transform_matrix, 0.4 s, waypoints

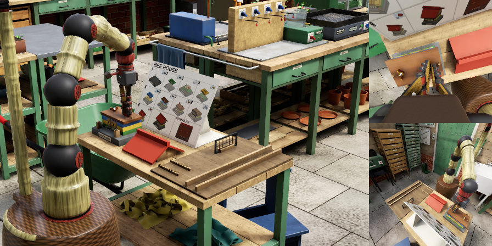R 518 318 126, 0 -2 -100, -19 -98 2, 4. Base. Camera -760 -1544 952, 60 71 -37, 76 -65 -1
matrix: 0.982 -0.186 -0.003 0.518 -0.186 -0.982 -0.015 0.318 0.000 0.016 -1.000 0.126; gripper: 0.004
base: 0.000 0.000 0.000

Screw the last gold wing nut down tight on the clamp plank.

matrix: 0.983 -0.185 -0.004 0.518 -0.185 -0.983 -0.015 0.319 -0.001 0.016 -1.000 0.126; gripper: 0.014
